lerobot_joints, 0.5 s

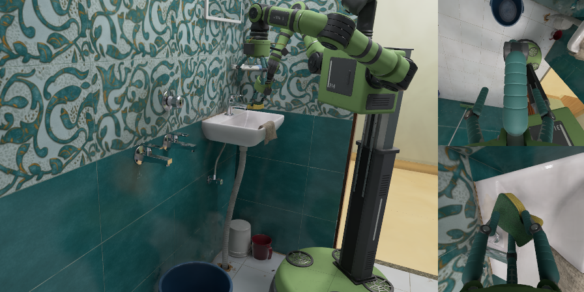R joints 4 139 -55 141 53 -43 -11, 219 -542 969, 6 -52 -85, -92 30 -25, 45. L joints 114 9 -91 75 112 -98 67, 477 -9 1140, 0 0 -100, 0 -100 0, 102. Torso joints 740. Camera 1016 1140 1290, -32 -90 -30, -94 33 4
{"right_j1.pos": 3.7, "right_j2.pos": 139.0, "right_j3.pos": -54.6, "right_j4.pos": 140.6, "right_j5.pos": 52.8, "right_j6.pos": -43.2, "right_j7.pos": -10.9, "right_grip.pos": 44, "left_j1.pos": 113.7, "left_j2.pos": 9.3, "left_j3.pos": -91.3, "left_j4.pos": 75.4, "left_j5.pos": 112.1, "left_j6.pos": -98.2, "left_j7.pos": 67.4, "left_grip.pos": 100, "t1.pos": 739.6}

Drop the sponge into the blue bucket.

{"right_j1.pos": 3.7, "right_j2.pos": 139.0, "right_j3.pos": -54.5, "right_j4.pos": 140.6, "right_j5.pos": 52.9, "right_j6.pos": -43.3, "right_j7.pos": -10.9, "right_grip.pos": 43, "left_j1.pos": 113.7, "left_j2.pos": 9.3, "left_j3.pos": -91.3, "left_j4.pos": 75.4, "left_j5.pos": 112.1, "left_j6.pos": -98.2, "left_j7.pos": 67.4, "left_grip.pos": 100, "t1.pos": 739.6}
